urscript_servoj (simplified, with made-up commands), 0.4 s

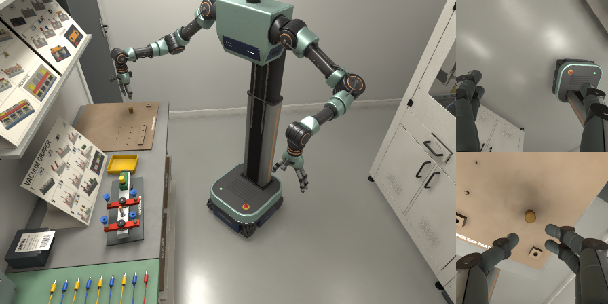R joints 14 45 76 -139 94 -90, 461 -552 135, -1 -4 -100, -18 -98 4, 34, tips 0 -26 145, 12 25 147, -12 25 146. L joints -14 64 100 -118 81 -81, 377 502 139, 0 0 -100, 0 -100 0, 126, tips 0 75 145, 12 -74 147, -12 -74 147. Torso joints 880. Base. Camera 1182 897 1046, -55 -51 -66, -68 73 1
right: servoj([0.2505, 0.7921, 1.3201, -2.4198, 1.6442, -1.5679])
right: rq_move(186)
right: set_thumb([0.000, -0.026, 0.145])
right: set_index([0.012, 0.025, 0.147])
right: set_middle([-0.012, 0.025, 0.146])
left: servoj([-0.2366, 1.1176, 1.7485, -2.0550, 1.4147, -1.4096])
left: rq_move(0)
left: set_thumb([0.000, 0.075, 0.145])
left: set_index([0.012, -0.074, 0.147])
left: set_middle([-0.012, -0.074, 0.147])
set_torso([0.880])
set_base([0.000, 0.000, 0.0000])

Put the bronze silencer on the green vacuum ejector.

right: servoj([0.2719, 0.6951, 1.1534, -2.5171, 1.5124, -1.6486])
right: rq_move(187)
left: servoj([-0.2387, 1.1199, 1.7494, -2.0533, 1.4125, -1.4083])
set_base([0.000, 0.000, -0.0002])
